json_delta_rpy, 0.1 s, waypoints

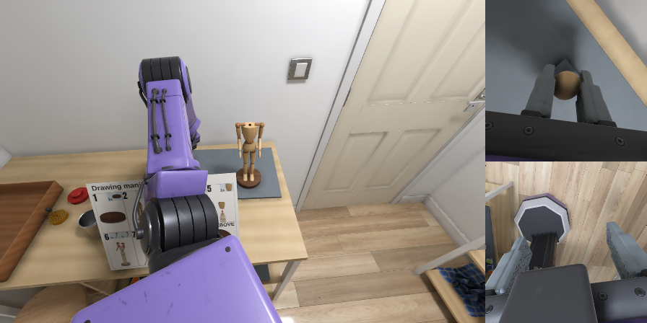R 435 -300 371, 0 0 -100, 0 -100 0, 94. L 181 790 76, -10 36 -93, 97 25 0, 29. Base. Head 62 47. Camera 88 72 722, 32 61 -73, 88 -47 0

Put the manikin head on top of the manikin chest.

{"right": {"position": {"x": -0.4, "y": -1.3, "z": 0.2}}, "left": {"position": {"x": 10.9, "y": -10.4, "z": 87.8}, "rotation": {"roll": -0.3, "pitch": 0.3, "yaw": 0.1}, "grip": 0.00}, "base": {"forward": 0.0, "left": -0.1, "turn_left": 0.0}, "head": {"pan": -0.4, "tilt": -0.1}}
